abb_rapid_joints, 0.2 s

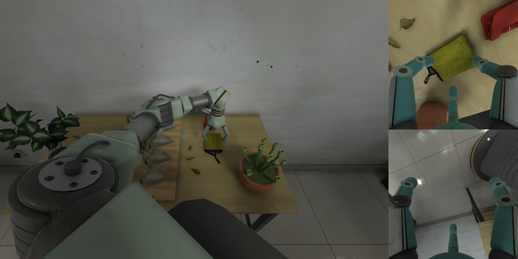R joints 80 98 -94 137 -128 95 111, 252 -431 200, 0 0 -100, 17 99 0, 142, tips 0 -82 147, 71 41 147, -71 41 147. L joints 61 36 -67 59 -144 100 26, 589 337 67, 0 0 -100, 80 59 0, 83, tips 0 50 147, 43 -25 147, -43 -25 147. Torso joints 397. Base. Head 40 46. Camera 86 51 703, 53 45 -72, 64 -77 0
T_ROB_R: MoveAbsJ [80.0,98.0,-94.0,136.9,-127.9,94.9,110.7], vmax, fine, tool0;
T_ROB_R: g_MoveTo 142.1;
T_ROB_R: Set_thumb [0.0,-81.8,146.7];
T_ROB_R: Set_index [70.7,40.8,146.7];
T_ROB_R: Set_middle [-70.7,40.8,146.7];
T_ROB_L: MoveAbsJ [61.2,35.6,-66.7,59.3,-143.6,99.8,26.2], vmax, fine, tool0;
T_ROB_L: g_MoveTo 83.5;
T_ROB_L: Set_thumb [0.0,49.8,146.6];
T_ROB_L: Set_index [43.1,-25.0,146.6];
T_ROB_L: Set_middle [-42.9,-24.8,146.6];
Set_torso [397.2];
Set_base [0.0,0.0,0.0];
Set_head [40.0,46.2];

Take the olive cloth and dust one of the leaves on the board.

T_ROB_L: MoveAbsJ [58.8,33.5,-66.0,55.2,-143.4,95.8,26.0], vmax, fine, tool0;
T_ROB_L: g_MoveTo 84.0;
T_ROB_L: Set_thumb [0.0,50.1,146.6];
T_ROB_L: Set_index [43.4,-25.1,146.7];
T_ROB_L: Set_middle [-43.3,-24.9,146.6];
